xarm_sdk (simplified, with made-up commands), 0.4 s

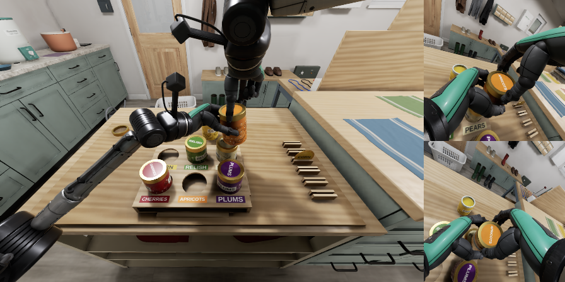R 514 -58 247, 0 0 -100, 95 -30 0, 65, tips 18 5 124, 24 86 125, 6 85 125, -10 40 60, -21 40 54. L 510 -57 202, 1 -91 -41, -100 0 -1, 65, tips 16 -10 125, 21 -90 125, 4 -90 125, -13 -86 121, -28 -103 103. Base. Head 0 30. Camera 180 1 433, 75 0 -67, 0 -100 0
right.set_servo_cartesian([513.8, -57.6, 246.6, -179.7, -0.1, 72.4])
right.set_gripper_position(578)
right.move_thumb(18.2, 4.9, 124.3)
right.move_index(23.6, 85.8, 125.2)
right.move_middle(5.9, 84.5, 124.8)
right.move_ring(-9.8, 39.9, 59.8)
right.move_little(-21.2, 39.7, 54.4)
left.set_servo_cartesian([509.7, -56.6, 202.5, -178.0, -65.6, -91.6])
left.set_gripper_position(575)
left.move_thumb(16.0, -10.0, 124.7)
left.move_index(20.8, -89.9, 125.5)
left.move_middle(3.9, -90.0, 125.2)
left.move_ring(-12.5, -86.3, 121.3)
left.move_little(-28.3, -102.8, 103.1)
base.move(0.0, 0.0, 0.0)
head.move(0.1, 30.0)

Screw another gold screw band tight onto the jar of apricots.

right.set_servo_cartesian([513.4, -61.9, 246.8, -178.7, -4.3, 91.5])
right.set_gripper_position(435)
right.move_thumb(13.4, 27.6, 123.3)
right.move_index(22.9, 74.3, 124.4)
right.move_middle(6.2, 76.7, 123.7)
right.move_ring(-9.8, 41.0, 56.8)
right.move_little(-21.3, 40.9, 51.3)
left.set_servo_cartesian([508.8, -56.4, 203.6, -177.7, -65.7, -92.0])
left.set_gripper_position(445)
left.move_thumb(15.5, -41.0, 118.7)
left.move_index(20.1, -72.6, 124.7)
left.move_middle(4.6, -79.8, 123.3)
left.move_ring(-12.3, -82.6, 121.4)
left.move_little(-28.3, -103.0, 103.5)
base.move(0.0, -0.1, 0.0)
